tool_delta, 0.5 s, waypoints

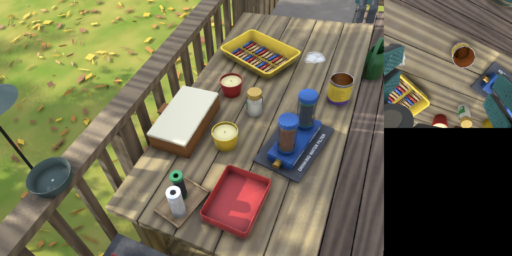R 459 573 983, 0 100 0, -32 0 -95, 112. Base. Camera 889, -10 71 69, 99 14 0

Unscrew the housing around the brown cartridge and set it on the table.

R500500500 B507500526
